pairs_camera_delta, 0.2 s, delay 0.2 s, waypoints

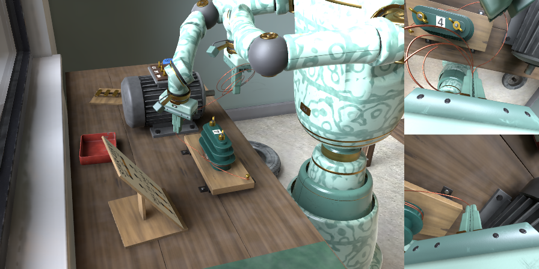R -79 -20 1361, -7 74 67, -89 -35 30, 0. L 102 -137 1288, 0 87 50, -28 -48 84, 2. Base. Camera 716, 0 -87 -49

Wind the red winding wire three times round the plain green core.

R: position x=+2 y=+7 z=+8 rotation rx=+0.7 ry=+0.6 rz=+1.2 | L: position x=-1 y=-1 z=+1 rotation rx=+0.1 ry=-0.6 rz=-0.3 grip=+1 | base forward=+0 left=+0 turn_left=+0.0
